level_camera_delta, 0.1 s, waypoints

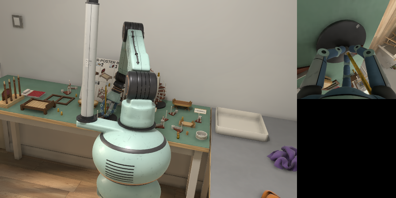R -193 767 1522, -34 88 -32, -66 -47 -59, 13, tips 0 -12 145, 12 8 147, -15 10 146. Base. Camera 795, 3 39 92, 100 -8 0

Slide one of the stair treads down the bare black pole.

R498502500500500500507t500496500i502502500m497501500 B500500500
